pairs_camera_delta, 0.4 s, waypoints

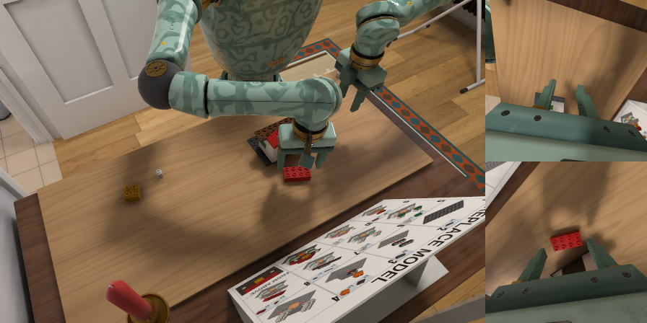R 132 5 758, 0 56 83, -100 5 -4, 78. L 265 -153 816, 0 57 82, 50 71 -49, 39. Base. Camera 1470, 0 -57 -82

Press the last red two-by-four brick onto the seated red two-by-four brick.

R: position x=+0 y=+2 z=+2 rotation rx=-0.1 ry=-0.4 rz=-0.6 | L: position x=+0 y=+0 z=+0 rotation rx=-0.2 ry=+0.1 rz=-0.1 | base forward=+0 left=+0 turn_left=+0.0
